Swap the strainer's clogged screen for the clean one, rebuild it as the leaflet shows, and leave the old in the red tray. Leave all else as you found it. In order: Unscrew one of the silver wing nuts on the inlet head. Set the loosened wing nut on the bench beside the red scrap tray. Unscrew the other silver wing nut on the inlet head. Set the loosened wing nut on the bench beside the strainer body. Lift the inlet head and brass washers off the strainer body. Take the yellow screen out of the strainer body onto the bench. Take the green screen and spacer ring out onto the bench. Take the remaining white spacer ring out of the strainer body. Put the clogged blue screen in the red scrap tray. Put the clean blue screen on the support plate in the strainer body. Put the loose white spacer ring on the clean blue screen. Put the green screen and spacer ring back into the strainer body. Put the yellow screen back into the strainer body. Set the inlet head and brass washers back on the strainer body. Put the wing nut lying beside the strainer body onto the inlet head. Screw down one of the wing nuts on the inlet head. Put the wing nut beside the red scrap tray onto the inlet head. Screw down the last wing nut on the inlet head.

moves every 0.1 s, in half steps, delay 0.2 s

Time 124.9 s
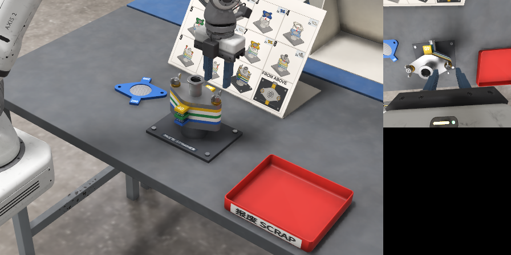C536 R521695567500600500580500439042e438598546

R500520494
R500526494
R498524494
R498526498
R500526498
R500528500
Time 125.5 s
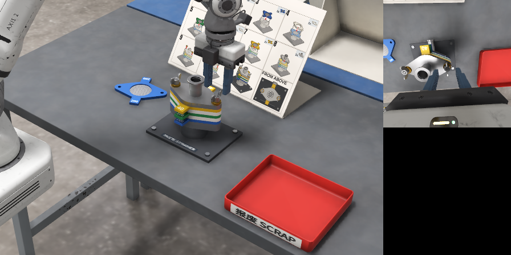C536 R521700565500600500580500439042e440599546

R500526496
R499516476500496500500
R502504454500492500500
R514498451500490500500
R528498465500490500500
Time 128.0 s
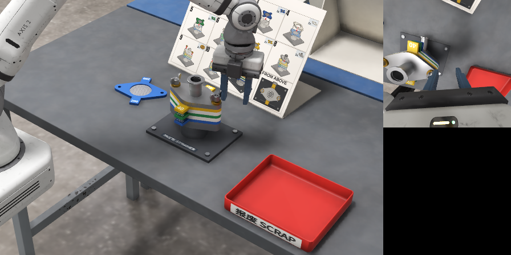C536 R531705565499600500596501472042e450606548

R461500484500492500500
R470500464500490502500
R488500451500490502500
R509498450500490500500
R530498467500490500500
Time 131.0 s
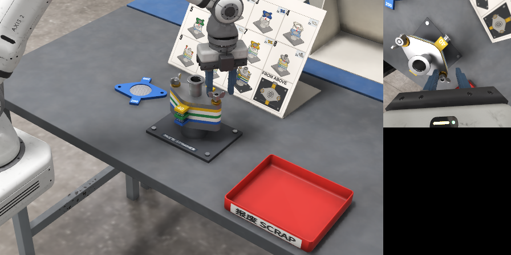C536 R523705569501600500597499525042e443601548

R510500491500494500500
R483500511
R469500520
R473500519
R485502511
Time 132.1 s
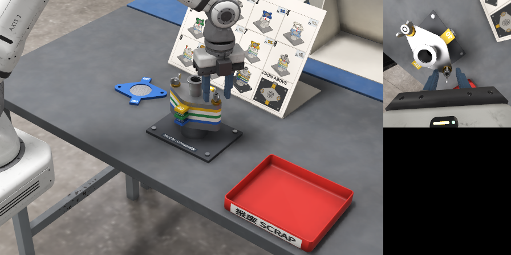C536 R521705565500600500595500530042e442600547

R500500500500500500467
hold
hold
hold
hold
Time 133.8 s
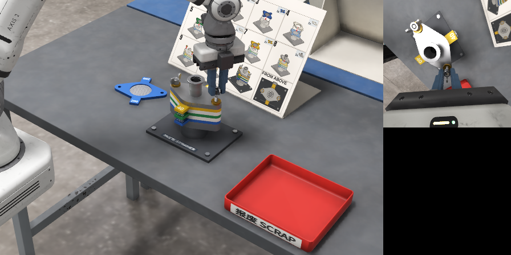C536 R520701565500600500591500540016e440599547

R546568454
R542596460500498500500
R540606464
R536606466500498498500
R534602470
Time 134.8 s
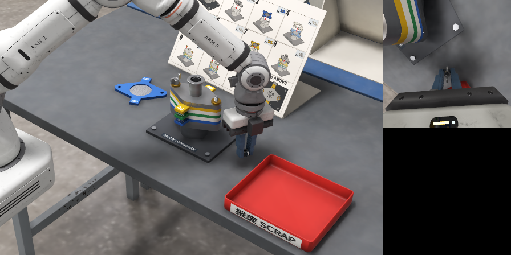C536 R539736549500600500591500542016e466620542

hold
hold
R500504500500500500514
hold
hold
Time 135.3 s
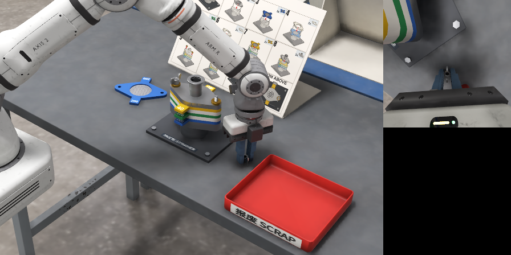C536 R539739549500600500591500542016e467621542

hold
hold
R496502498
R496490498
R496468498
R498444502500504500512
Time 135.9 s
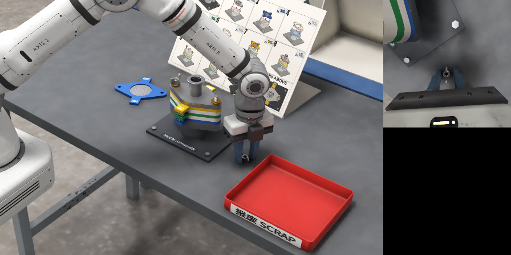C536 R539739549500600500591500542030e467621542

R494434506500510500500
R485426513500522500500
R475412521500534500500
R469400526500542500500
R467398528500544500500
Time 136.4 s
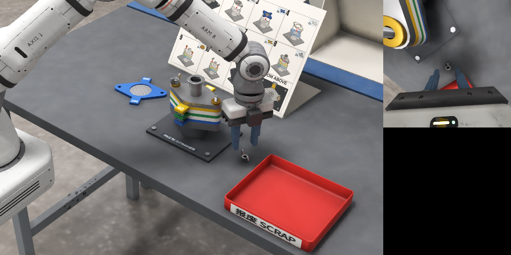C536 R537726550500600500594500534042e461615542

R462402532500544502500
R454410540500544502500
R441426549500544500500
R429448559500544500500
R421472566502544502500
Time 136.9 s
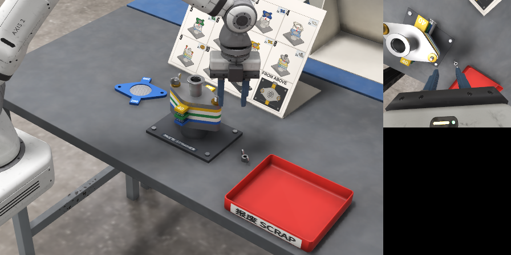C536 R528701558500600500600500496042e445602544

R418492570502544502500
R416504572500544500500
R416506572500544500500
R427512562500538502500
R448522543502528502500
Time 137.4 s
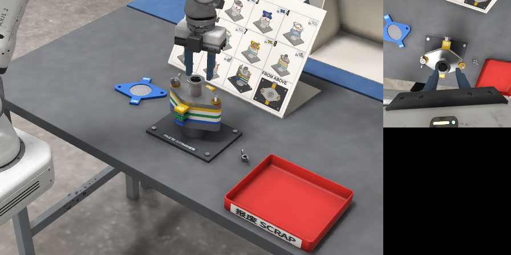C536 R508694574501600500591499458042e429593548

R471526525502516502500
hold
hold
R500500500500500500500
R500500500
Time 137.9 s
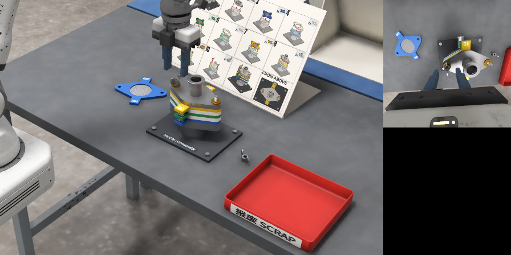C536 R496698584500600500580500440042e424592551

hold
R500508500
R500520500
R500532500
R500534500
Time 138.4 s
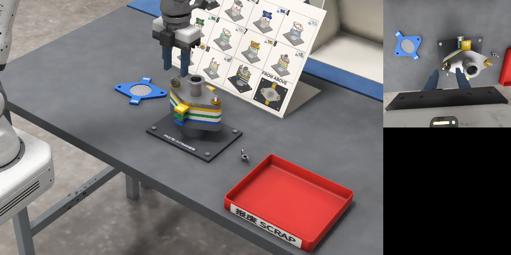C536 R496699584500600500580500440042e424592551

R501526514500498500500
R500512538500494500500
R491504550500492500500
R478500543500490500500
R463498520500490500500
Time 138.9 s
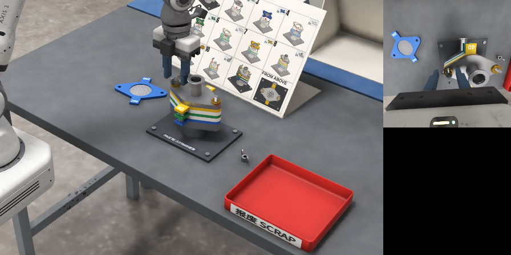C536 R496706587500600500581500441042e428594554

R452498500502490500500
R455498478502490500500
R466498456500490500500
R489500449500490500500
R510500452500490500500
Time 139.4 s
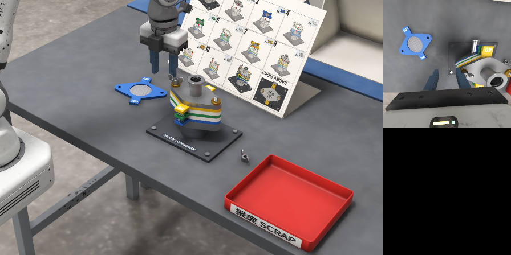C536 R487706591500600500586500448042e422592554

R530500467500490500500
R543500490500490500500
R541500516498490500500
R532498538498490500500
R514498547500490500500
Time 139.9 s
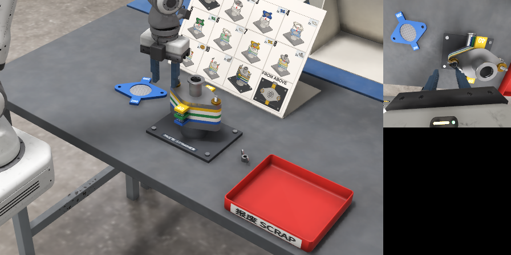C536 R490705582500600501590500456041e423591550

R492498548500490500500
R472500531500492500500
R459500512500490500500
R457500486502490500500
R462498462502490500500
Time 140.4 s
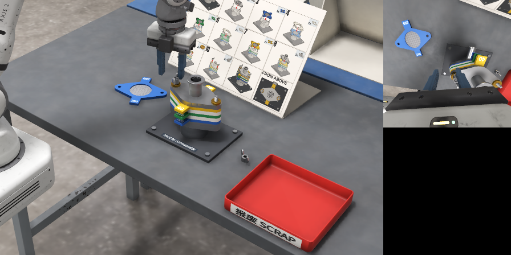C536 R491705592500600499594500465042e424592554

R481498449500490500500
R503500446500490500500
R522500459500492500500
R537500478500492500500
R542498504498490500500
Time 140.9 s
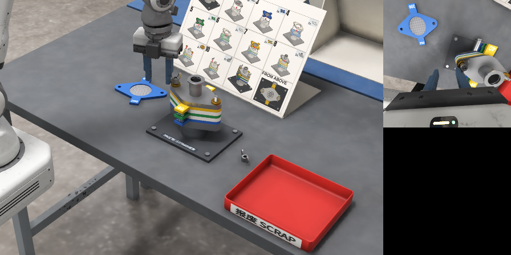C536 R486705583501600500596500473042e420590550

R539500528498490500500
R522500545500490500500
R499500550500490500500
R480498541500490500500
R463498522500490500500
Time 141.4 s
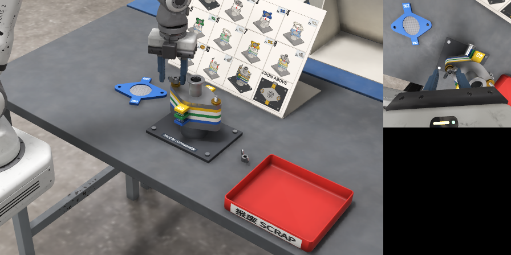C536 R494705585500600500598500481042e426593552

R458500496500490500500
R459498472500490500500
R474500455500490500500
R495498446500490500500
R516500451500490500500
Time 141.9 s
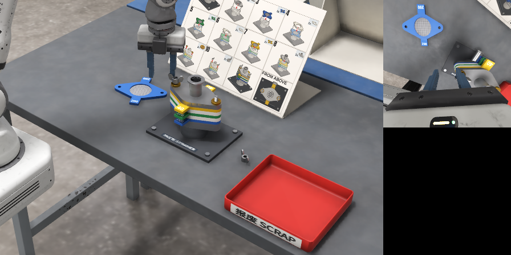C536 R485705587500600500600500491042e419590551

R534500466500490500500
R540500492500492500500
R541498518500492500500
R528500537500490500500
R508500548500490500500
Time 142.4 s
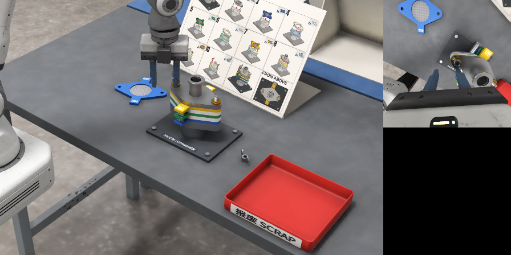C536 R490705579500600500600500499041e422591549

R486500545500490500500
R468498534500490500500
R459498510500490500500
R459498486500490500500
R470500462500490500500
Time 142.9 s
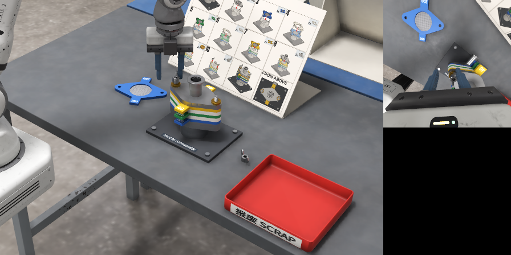C536 R491705589500600500600500508042e424592553

R489500447500490500500
R511500446500490500500
R530498457500490500500
R539500480500490500500
R542500504500492500500
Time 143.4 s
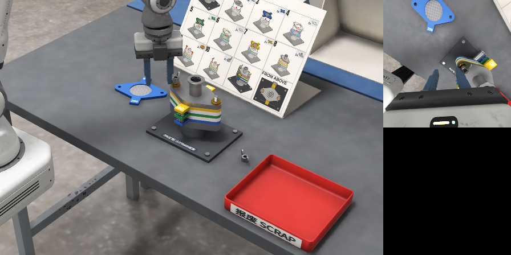C536 R486705580500600500599500517042e419590549

R533500528500492500500
R518500545498490500500
R494500548498490500500
R474498543500490500500
R477498523502492500500
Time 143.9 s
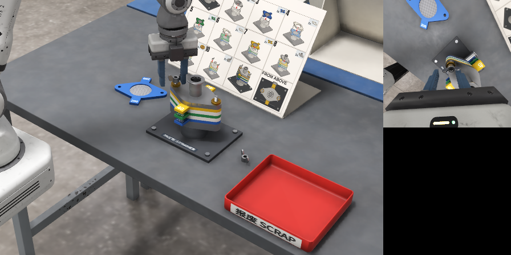C536 R494705582500600500597500525041e425592551

R504500498
R525504483
R531502480500500500500
R521500485
R510500493
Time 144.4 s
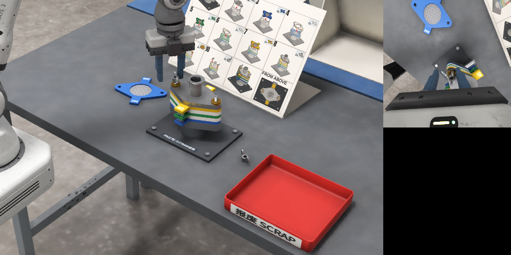C536 R493705586500600500595500531042e425592552

hold
hold
R498498498500500500460
R500498498500500500460
R500500500500500500460
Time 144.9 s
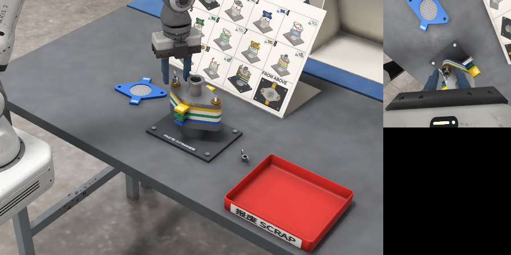C536 R496705584500600500595500531042e427593552

R500500500500500500460
hold
hold
R500500500
hold
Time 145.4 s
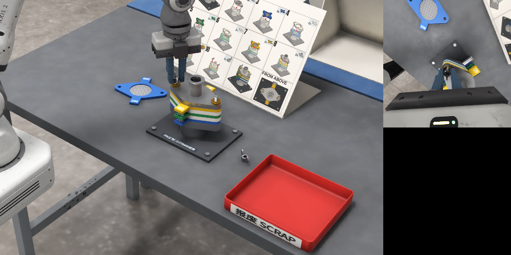C536 R496705584500600500595500531016e427593552

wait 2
R500496500500492500500
R500490500500486500500
R500482500500484500500
R498476500500488500500
R500482500
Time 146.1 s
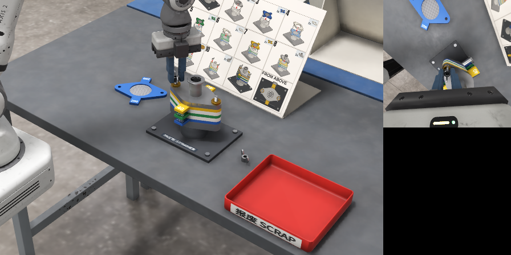C536 R496704584500600500594500535016e426593552

hold
hold
hold
R523490511500502500500
R551486525500506500500
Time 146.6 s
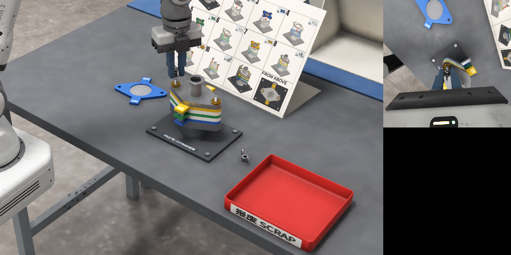C536 R496701584500600500592500540016e425592551

R578500540500508500500
R592524547500510500500
R594544547500510500500
R590560543500510498500
R572578536500512498500
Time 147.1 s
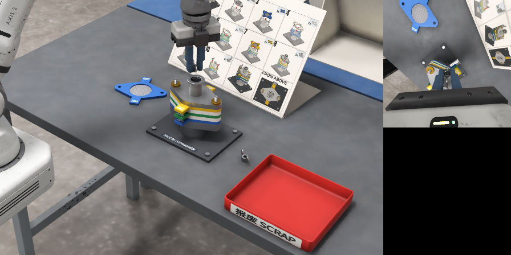C536 R510701591499600500594501535016e436599557

R557594529500512498500
R547604522502510498500
R541604520502510498500
R527592513500508498500
R512574507500504498500
